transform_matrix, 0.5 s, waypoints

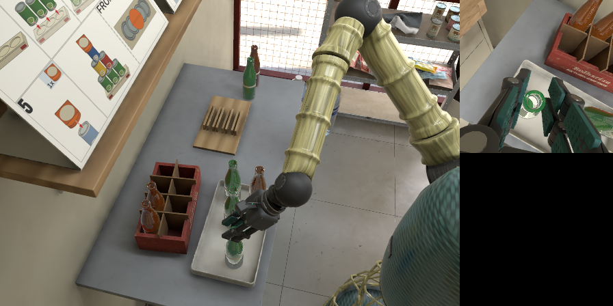R 618 122 201, 55 19 -81, 31 -95 0, 27. Camera 468 631 1167, 19 -60 -77, -95 -30 0
matrix: 0.772 0.313 0.553 0.618 0.252 -0.950 0.186 0.122 0.584 -0.004 -0.812 0.201; gripper: 0.027

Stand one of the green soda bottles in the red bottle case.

matrix: 0.772 0.313 0.553 0.620 0.251 -0.950 0.186 0.122 0.584 -0.005 -0.812 0.221; gripper: 0.001
